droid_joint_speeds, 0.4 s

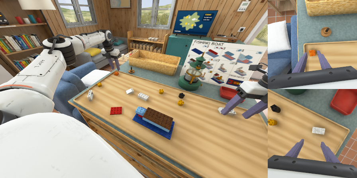R joints 103 18 -109 50 -71 86 6, 616 -190 70, 1 0 -100, 40 -91 0, 77. L joints 103 52 -110 39 102 -77 -2, 598 580 72, 23 5 -97, 22 -98 0, 45. Torso joints 274. Base. Camera 138 50 432, 61 45 -65, 59 -80 0

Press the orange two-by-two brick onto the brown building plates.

[0.00, 0.00, 0.00, 0.00, 0.00, 0.00, 0.00, 0.40, -0.17, 0.08, 0.04, 0.12, -0.02, 0.19, 0.07, 0.64, 0.000, 0.000, 0.000, 0.000]
